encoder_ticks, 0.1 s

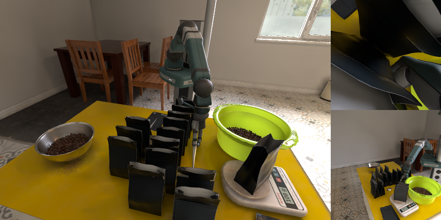R joints -67 54 73 39 -150, 350 616 33, 55 53 -65, -57 -33 -75, 0, tips 15 39 124, 21 52 125, 4 51 125. Torso joints 489. Camera 728 980 487, -45 -74 -50, -86 51 3
1282,2667,2875,2491,341,0,15,39,124,21,52,125,4,51,125,489

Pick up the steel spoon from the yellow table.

1282,2662,2878,2491,341,0,17,56,117,20,42,120,4,46,122,489
